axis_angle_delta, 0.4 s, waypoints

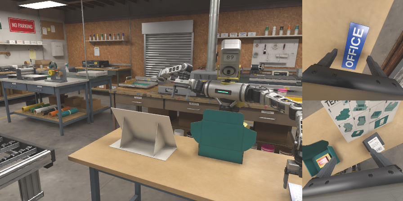R 355 -199 326, 37 -1 -93, 0 -100 1, 103. L 498 528 40, 0 0 -100, -25 97 0, 90. Base. Camera 1544 565 638, -74 -63 -23, -65 76 0

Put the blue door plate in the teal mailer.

right position: 0.0 0.0 0.0
left position: -0.7 -0.2 -2.5; rotation: 0.01 0.07 -1.00 0.5
